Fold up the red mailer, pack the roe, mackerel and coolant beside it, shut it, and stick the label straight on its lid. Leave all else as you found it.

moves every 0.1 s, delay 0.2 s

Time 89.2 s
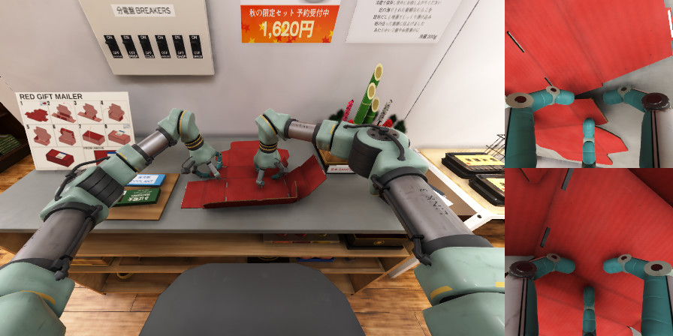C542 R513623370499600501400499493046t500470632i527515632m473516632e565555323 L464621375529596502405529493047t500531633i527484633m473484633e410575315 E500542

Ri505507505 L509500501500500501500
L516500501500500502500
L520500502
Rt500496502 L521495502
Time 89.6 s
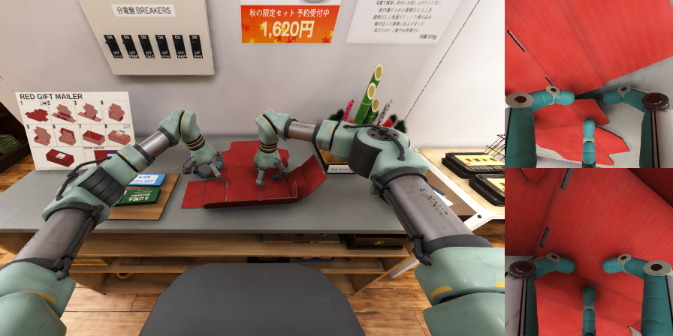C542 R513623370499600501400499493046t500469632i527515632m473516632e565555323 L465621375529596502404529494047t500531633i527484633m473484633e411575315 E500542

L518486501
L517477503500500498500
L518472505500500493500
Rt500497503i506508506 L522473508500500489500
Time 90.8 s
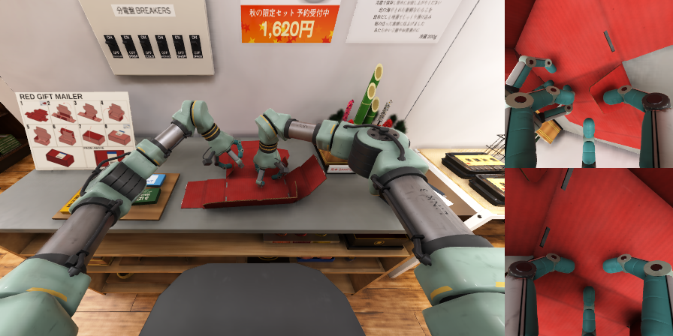C542 R513623370499600501400499493046t500469632i527515632m473516632e565555323 L488610379551586503414551494047t500531633i527484633m473484633e422576319 E500542

L512516501
Ri507509506 L504509500500500500500
L495494499500500501500
L486483499499500505500
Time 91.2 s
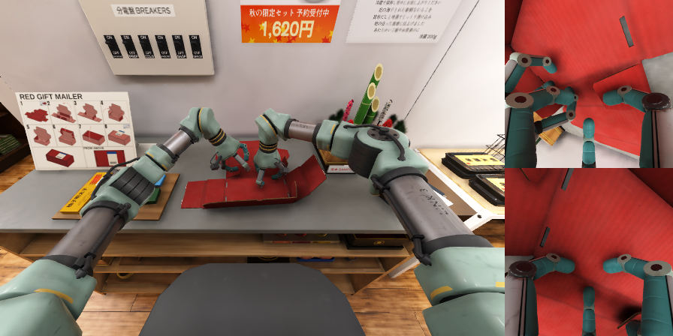C542 R513623370499600501400499493046t500469632i527515632m473516632e565555323 L493615380553585504415553494046t500531632i527484633m473484633e425579319 E500542

L478479499499500510500
Rt500498502 L474485498499500515500t500500501
L471493498499500519500
L472501497498500522500e503477505
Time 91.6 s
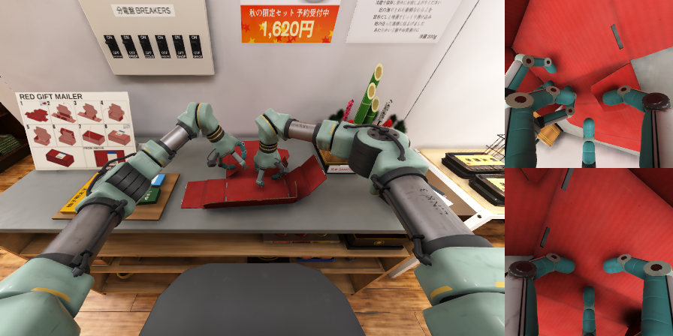C542 R513623370499600501400499493046t500469632i527515632m473516632e565555323 L488611379548588503412548494046t500530632i527484633m473484633e424576319 E500542

L473507496498500524500e507479506
Rt500499502 L479509495498500521500e508484505
L487506497499500514500t500501500e507489504
Ri508509506m491503505 Le505495502
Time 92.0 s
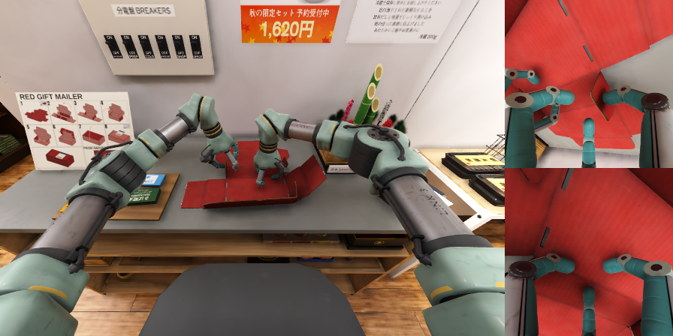C542 R513623370499600501400499493046t500469632i527515632m473516632e565555323 L478612378524597502403524494046t500530633i527484633m473484633e424567321 E500542

Ri508509506
L499500500
hold
hold
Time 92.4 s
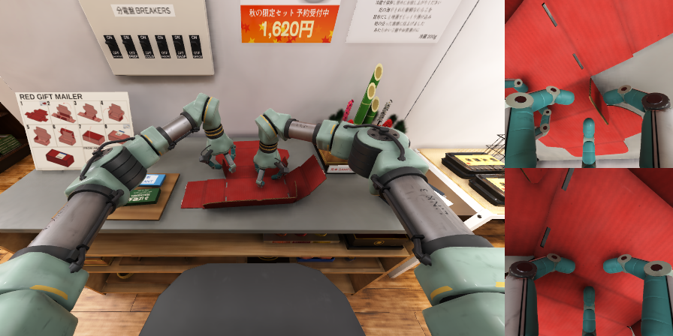C542 R513623370499600501400499493046t500470632i527516632m473516632e565555323 L476613378518598501402518494047t500531633i527484633m473484633e424566321 E500542

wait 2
L499500500
hold
Rm491502505
hold
Ri509509506
hold
R501512498 L500500500499500500500t500497500i496502500m504502500
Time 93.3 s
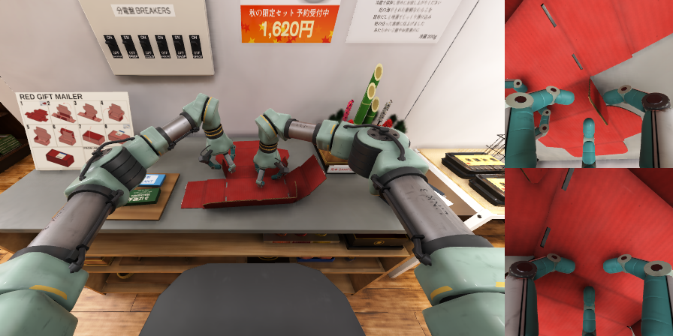C542 R513623370499600501400499493046t500470632i527516632m473516632e565555323 L476613378518598501402518494047t500531633i527484633m473484633e424566321 E500542

R501505498i509509507 L498500502497500501500t500489500i490506500m510506500
R499498495 L497501504495500501500
R490496483 L496501506493500501500t500494500i495503500m505503500
R479496469 L495500506492500501500t500500499m501501499
R469497456t500500499i508506503m495502502 L495499506492500501500t500499498i496502497m504502497
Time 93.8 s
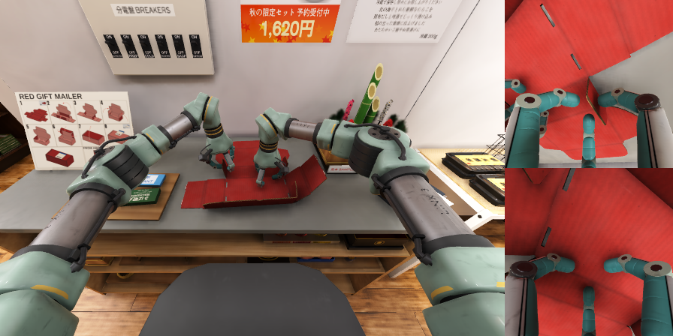C542 R513622369499600500400499493050t500469634i528518635m469516635e566554322 L475614378517599497402517493027t500521633i519489633m481489633e427565321 E500542

R466499453i506504502m499501501 L494499505492500501500t500499500i499501500m501501500
R474507463i504502500m502500499 L494500506493500501500t500499499i496502498m504502498
R485514478i501500499m504500498 L494500505493500501500t500496498i493504496m507504496
R494515490t500500499i500499499m505500497 L496499503495500501500t500499500i499500500m501501500
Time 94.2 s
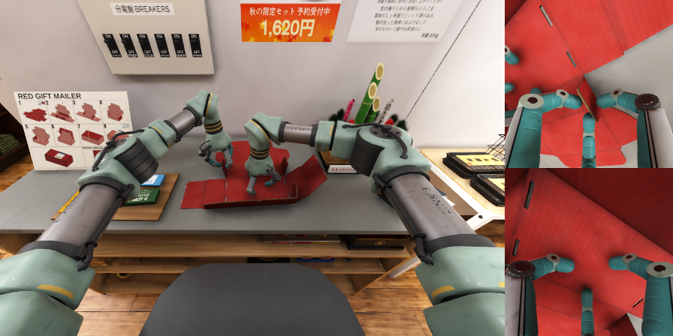C542 R504622358500600500400500493057t500469633i532522637m465517637e565554322 L474614380516598489402515492024t500521632i517490632m483490632e432561322 E500542

R498513494i501500500m506500498 Lt500500502i503498502m497498502
Ri501501502m506501500 Lt500501502
Rt500501500i501501503m506501501
Rt500500502i501501503m505501501
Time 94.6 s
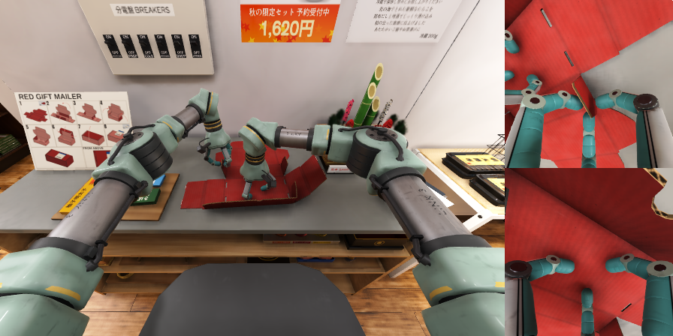C542 R502623355499600501400499493050t500469632i529517632m470515632e564556323 L472614381515597484401514491022t500520632i516490632m484491632e441558324 E500542

Ri501501504m505502501
Ri501501504
Ri501500504
Rt500499502i501500504m500501502 L500499497
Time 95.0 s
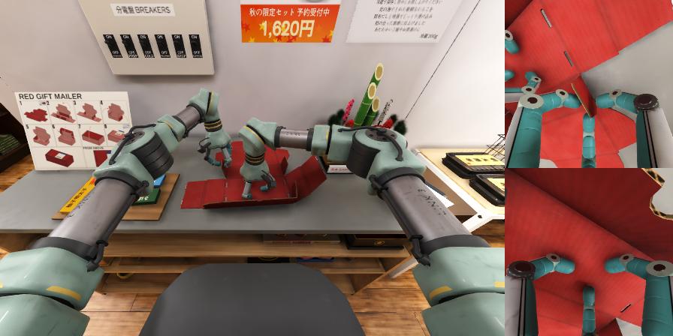C542 R502623355499600500400499493046t500469632i528517632m475516632e564556323 L473614382515597484401514491024t500520633i517490632m483490632e442558324 E500542

hold
Rt500499502i501500504m499501502
hold
Rt500499502i500500504m498501502
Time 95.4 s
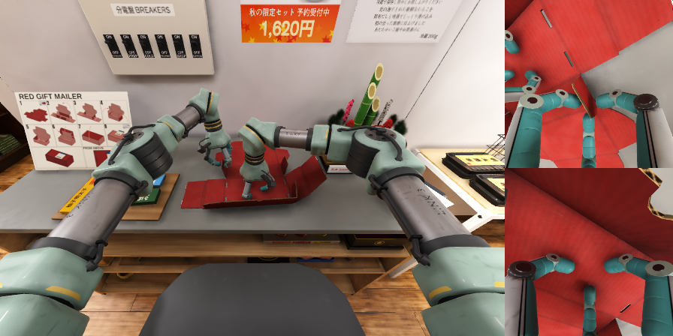C542 R502623355499600500400499493045t500469632i528516632m475516632e564556323 L473614381515598484401514491024t500520633i517490632m483490632e441558324 E500542

hold
Rm497501502
L501499498t500494500i496503500m504502500
hold
Rm497502502 L502499498i496503500m504503500
R502510498i501500504m496502502 L502499499t500496500i496502500m504503500
Rt500500502 Lt500496500i496502500m504503500
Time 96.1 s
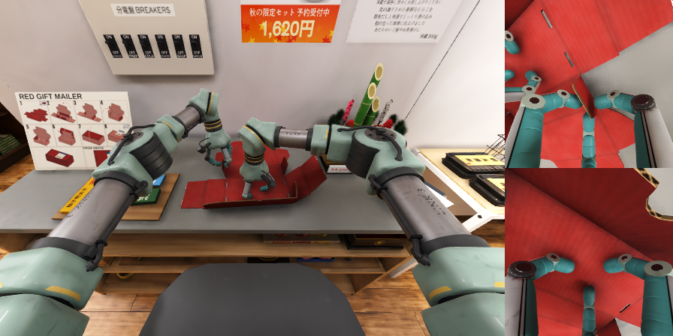C542 R501623355499600500400499493045t500469632i527516632m475515632e564556323 L473614381515597484401514491018t500516633i515492633m485491633e441558324 E500542

L502499499t500496500i495502500m504502500
Rm496502502 Lt500496500i495502500m504502500
Rm495502502 Lt500501500i495503500m505503500
L501499498i500501500
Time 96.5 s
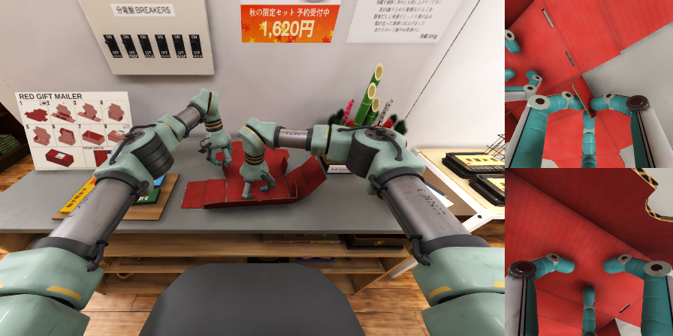C542 R501623355499600500400499493045t500469632i527516632m474515632e564556323 L473614381515597484401514491007t500511633i510494633m489494633e442558324 E500542

L502500498i501500499m505503499
L502498497502500500500t500497498i498502498m501501498
L502496493506500501500t500495497i494503496m504503496
Rm495502503 L501492489509500501500t500493496i491505494m506504494
